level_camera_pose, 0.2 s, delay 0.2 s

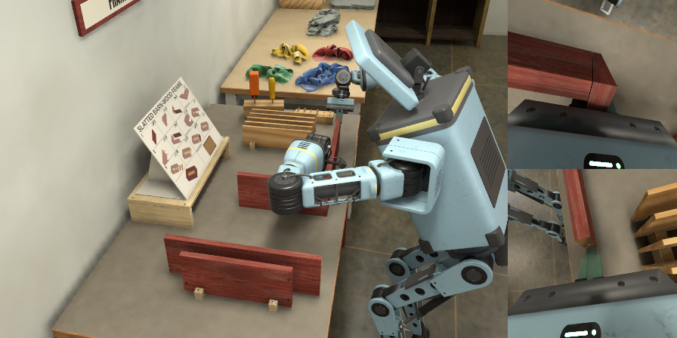R 320 1027 1873, -14 79 -59, -97 0 24, 0. L 178 1043 1405, 1 100 -1, -23 0 -97, 19. Base. Camera 1117, -2 55 84, 100 3 0
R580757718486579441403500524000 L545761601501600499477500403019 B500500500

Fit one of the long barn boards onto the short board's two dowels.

R579757715486577438403500522000 L545760603500600499477499403000
